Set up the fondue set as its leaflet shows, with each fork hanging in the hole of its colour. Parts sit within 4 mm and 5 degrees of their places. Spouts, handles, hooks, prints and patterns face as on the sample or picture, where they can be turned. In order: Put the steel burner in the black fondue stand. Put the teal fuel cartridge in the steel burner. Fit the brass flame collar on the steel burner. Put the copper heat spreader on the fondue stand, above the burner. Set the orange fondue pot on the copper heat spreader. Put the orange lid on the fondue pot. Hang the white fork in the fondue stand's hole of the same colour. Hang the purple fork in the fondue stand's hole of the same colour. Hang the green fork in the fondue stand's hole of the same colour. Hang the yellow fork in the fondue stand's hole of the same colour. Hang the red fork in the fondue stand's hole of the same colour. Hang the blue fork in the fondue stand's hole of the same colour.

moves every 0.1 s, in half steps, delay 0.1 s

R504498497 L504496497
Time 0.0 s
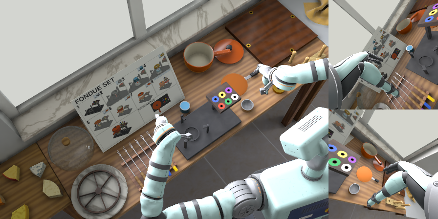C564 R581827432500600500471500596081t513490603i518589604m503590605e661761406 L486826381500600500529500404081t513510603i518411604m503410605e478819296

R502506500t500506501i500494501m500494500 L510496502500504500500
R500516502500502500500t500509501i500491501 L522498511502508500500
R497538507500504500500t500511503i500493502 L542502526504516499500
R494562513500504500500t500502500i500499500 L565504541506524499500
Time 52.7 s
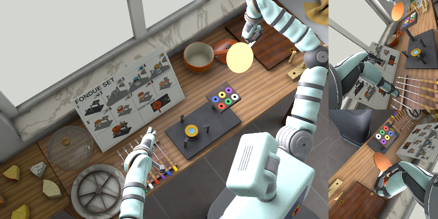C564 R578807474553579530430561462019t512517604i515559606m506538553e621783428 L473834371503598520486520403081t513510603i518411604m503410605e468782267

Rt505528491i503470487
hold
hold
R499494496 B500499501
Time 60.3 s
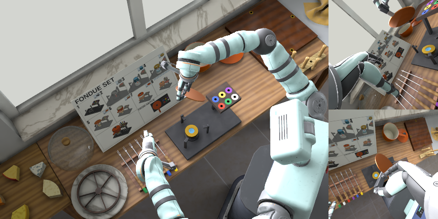C564 R503809407470579447539561569019t512517604i512559605m506538553e575773440 L473834368497598520516520404081t513510603i518411604m503410605e511788273

R520510469500464500500
R520512471500462500500
R522514474500462500500
R523514476500464500500
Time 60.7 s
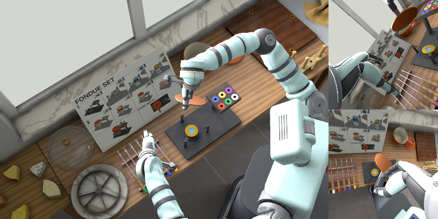C564 R507813399487579441517561578019t512517604i512559605m506538553e575774441 L473834368497598520516521404081t513510603i518411604m503410605e511788273

R523516478502464500500
R523516480502462500500
R524516482500462500500
R522518487500464500500
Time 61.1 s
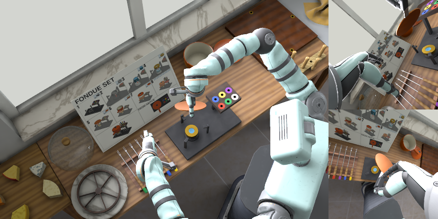C564 R512817395504579439494561579019t512517604i512559605m506538553e575775443 L473834368497598520516521404081t513510603i518411604m503410605e511788273

R521518489502464500500
R517512491502472500500
R510502497500486500500
hold
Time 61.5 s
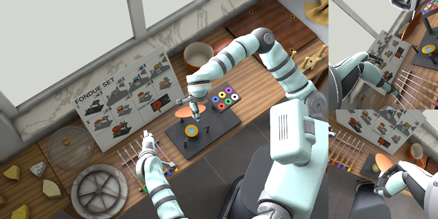C564 R516822392518579442476561576019t512517604i512559605m506538553e575777444 L473834368497598520516521404081t513510603i518411604m503410605e511788273

hold
hold
hold
R504496501504500501500
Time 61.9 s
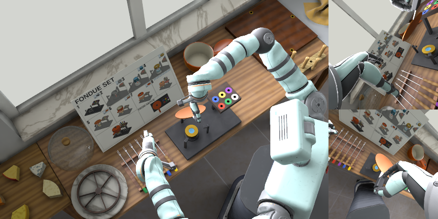C564 R516822392519579442476561575019t512517604i512559605m506538553e575777444 L473834368497598520516521404081t513510603i518411604m503410605e511788273

R507496503
hold
R504496501
hold
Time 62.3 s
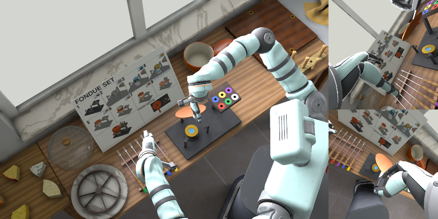C564 R517822393519580443475560576019t512517604i512559605m506538553e575777444 L473834368497598520516521404081t513510603i518411604m503410605e511788273

hold
R512506496500484500500
R519516493502468500500
R521522495502464500500
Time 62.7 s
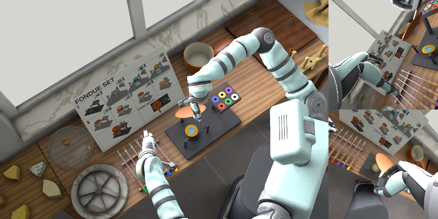C564 R518823392524580444469560574019t512517604i512559605m506538553e575778445 L473834368497598520516521404081t513510603i518411604m503410605e511788273

R519528495500466500500
R514532496500476502500
R508530499502490502500
R504516501502496500500
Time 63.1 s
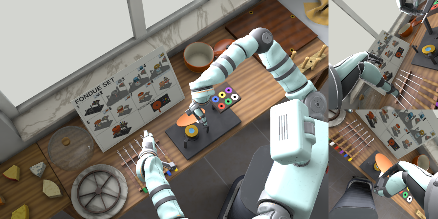C564 R521831391535580451454560565019t512517604i512559605m506538553e574781447 L473834368497598520516521404081t513510603i518411604m503410605e511788273

hold
R504496499500500502500
hold
hold
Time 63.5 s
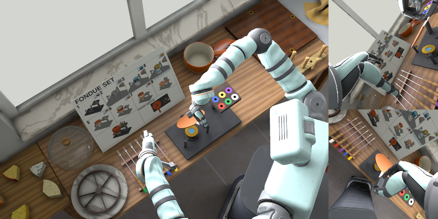C564 R522833391535580451454560565019t512517604i512559605m506538553e574781447 L473834368497598520516521404081t513510603i518411604m503410605e511788273

R497500507502504502500
R492506511502506500500
R493510509500504500500
R497514505500502502500
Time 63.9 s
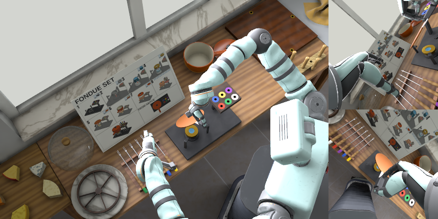C564 R520834393534580450456560566019t512517604i512559605m506538553e573783447 L473834368497598520516521404081t513510603i518411604m503410605e511788273

R502518502
R506520499502500502500
R509520491509500507500
R515524481518500511500
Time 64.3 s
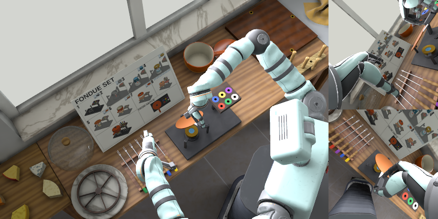C564 R520839393533581451455559567019t512517604i512559605m506538553e572785448 L473834368497598520516520404081t513510603i518411604m503410605e511788273

R520528475523500517500
R522532470525500518500
R522534472527500518500
R520536475527500518500
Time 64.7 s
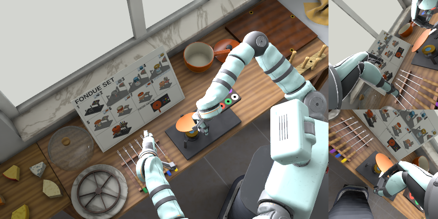C564 R524847387523591466449541576019t512516604i512558605m506538553e569782442 L473834368497598520516521404081t513510603i518411604m503410605e511788273

R519536477525500518500
R517536479525500516500
R514526486520500513500
R511516490511500508500
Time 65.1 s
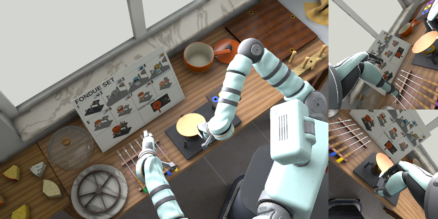C564 R527856383510598484445519581019t512516604i512558605m506538553e563781433 L473834368497598520516521404081t513510603i518411604m503410605e511788273

R507506495
R504498501502500502500
hold
R504496501500500500500
